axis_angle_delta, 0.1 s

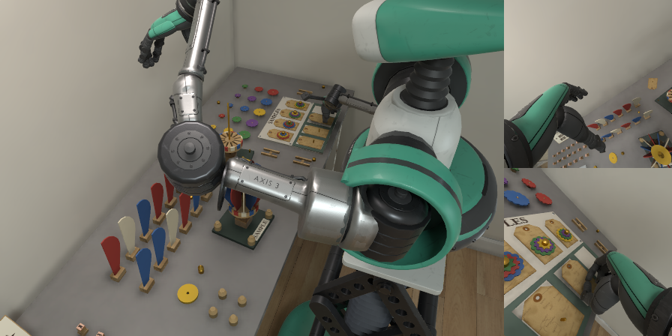R 296 -674 21, 3 -9 -100, 25 -96 10, 0, tips 18 37 106, 19 52 108, 7 44 67, -10 41 60, -21 40 54. L 499 -15 542, 0 0 -100, -100 0 0, 96, tips 15 12 123, 21 -106 124, 4 -106 125, -13 -107 122, -28 -104 102. Base. Camera 43 660 975, 29 -68 -68, -92 -39 0

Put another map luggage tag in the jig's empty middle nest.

right position: 0.1 0.0 -0.1; rotation: -0.39 -0.22 0.89 0.1; gripper: 0.1; thumb: 0.0 0.2 -0.1; index: 0.0 -0.3 -0.1; middle: 0.0 0.0 0.0; ring: 0.0 0.0 0.0; little: 0.0 0.0 0.0
left position: 0.0 0.0 0.0
base: 0.0 0.0 0.0
